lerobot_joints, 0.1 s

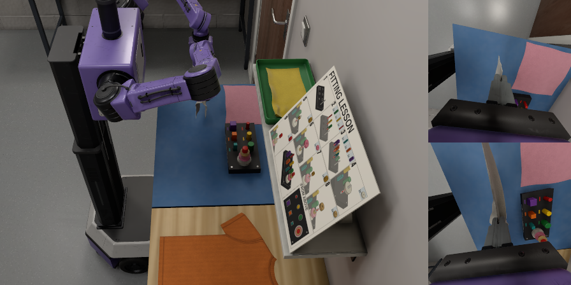R joints 113 12 68 113 82 78 -18, 349 32 206, 0 0 -100, 100 0 0, 2. L joints 123 72 51 139 -63 -92 1, 351 232 207, 2 0 -100, 100 0 2, 2. Torso joints 806. Base. Camera 319 -1231 1367, 4 66 -75, 100 -4 2
{"right_j1.pos": 112.6, "right_j2.pos": 11.8, "right_j3.pos": 67.8, "right_j4.pos": 113.3, "right_j5.pos": 82.5, "right_j6.pos": 78.4, "right_j7.pos": -17.9, "right_grip.pos": 3, "left_j1.pos": 122.5, "left_j2.pos": 71.5, "left_j3.pos": 51.2, "left_j4.pos": 138.9, "left_j5.pos": -62.9, "left_j6.pos": -91.7, "left_j7.pos": 1.4, "left_grip.pos": 3, "t1.pos": 806.3, "forward.pos": 0.0, "left.pos": 0.0, "turn_left.pos": 0.0}

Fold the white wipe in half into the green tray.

{"right_j1.pos": 113.5, "right_j2.pos": 12.8, "right_j3.pos": 68.0, "right_j4.pos": 113.2, "right_j5.pos": 83.3, "right_j6.pos": 79.5, "right_j7.pos": -19.7, "right_grip.pos": 1, "left_j1.pos": 123.0, "left_j2.pos": 69.9, "left_j3.pos": 52.1, "left_j4.pos": 138.1, "left_j5.pos": -61.1, "left_j6.pos": -91.8, "left_j7.pos": 1.9, "left_grip.pos": 2, "t1.pos": 806.3, "forward.pos": 0.2, "left.pos": 0.0, "turn_left.pos": 0.0}
